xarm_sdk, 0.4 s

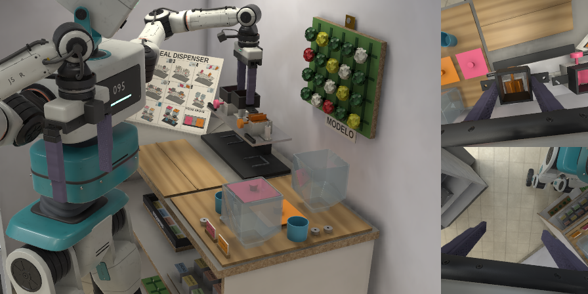R 301 -345 380, 0 0 -100, 0 100 0, 128. L 238 569 254, -1 -1 -100, -70 72 -1, 71. Base. Camera 968 -1177 908, -39 83 -40, 90 43 2
right.set_servo_cartesian([301.0, -345.2, 380.4, -180.0, 0.0, 180.0])
right.set_gripper_position(850)
left.set_servo_cartesian([238.0, 568.6, 253.9, -179.7, -0.8, -135.8])
left.set_gripper_position(472)
base.move(0.0, 0.0, 0.0)

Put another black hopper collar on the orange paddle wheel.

right.set_servo_cartesian([300.9, -345.5, 380.4, -180.0, 0.0, 180.0])
left.set_servo_cartesian([273.3, 593.8, 236.6, -179.8, -0.2, -131.2])
left.set_gripper_position(406)
